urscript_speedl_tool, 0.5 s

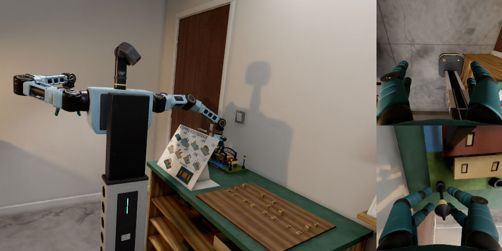R 257 514 1842, -2 100 -1, -86 -2 -51, 27, tips 18 -20 131, 19 23 131, -19 19 131, -19 -19 131. L -743 288 1622, 0 100 0, 86 0 51, 112, tips 19 66 131, 19 -66 131, -19 -66 131, -19 66 131. Base. Camera 567, 2 18 98, 100 -9 0

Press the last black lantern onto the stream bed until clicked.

speedl(in_tool([0.002, 0.002, -0.052, 0.00, 0.00, 0.00]), a=5) # right
rq_move(190) # right
set_thumb([0.000, 0.000, 0.000]) # right
set_index([0.000, -0.002, 0.000]) # right
set_middle([0.000, 0.000, 0.000]) # right
set_ring([0.000, 0.000, 0.000]) # right
speedl(in_tool([0.000, 0.000, 0.000, 0.00, 0.00, 0.00]), a=5) # left
rq_move(0) # left
set_thumb([0.000, 0.000, 0.000]) # left
set_index([0.000, 0.000, 0.000]) # left
set_middle([0.000, 0.000, 0.000]) # left
set_ring([0.000, 0.000, 0.000]) # left
set_base([0.000, 0.000, 0.000])
